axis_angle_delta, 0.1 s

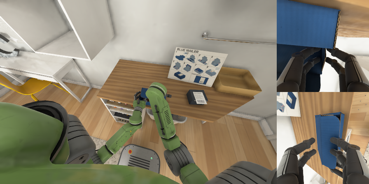R 501 -38 175, 57 0 -82, -82 -1 -57, 40, tips 19 -28 146, 18 28 147, -18 28 146, -18 -28 146. L 529 70 94, 98 8 -18, -10 99 -9, 15, tips 19 16 146, 18 -14 146, -18 -15 146, -18 14 146. Base. Camera 102 -31 721, 57 17 -80, 24 -97 -3

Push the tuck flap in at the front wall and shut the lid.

right position: 0.0 0.0 0.0; gripper: 4.0; thumb: 0.0 0.0 0.0; index: 0.0 0.1 0.0; middle: 0.0 0.0 0.0; ring: 0.0 0.0 0.0
left position: -1.9 -0.1 0.1; rotation: -0.36 -0.87 0.33 0.1; gripper: 1.4; thumb: 0.0 -0.1 0.1; index: 0.0 0.0 0.0; middle: 0.0 0.0 0.0; ring: 0.0 0.1 0.0
base: 0.0 0.0 0.0
